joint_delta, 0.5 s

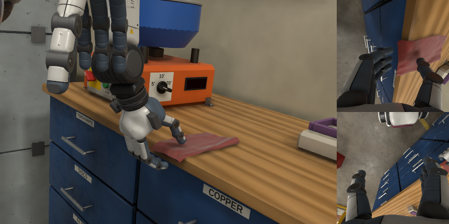R joints 160 24 45 116 -39 -65 -33, 420 -119 1120, 0 0 -100, 0 100 0, 126, tips 0 -75 145, 23 74 147, 0 74 147, -23 74 147. L joints 139 -5 19 125 -102 -38 -21, 487 207 891, 36 36 -86, 61 60 51, 57, tips 0 66 145, 23 -8 146, 0 -8 146, -23 -8 147. Torso joints 201. Camera 539 -496 1178, -6 97 -26, 99 9 10

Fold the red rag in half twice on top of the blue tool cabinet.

L513514478486512516458499t500500500i500499501m500500501r500500500
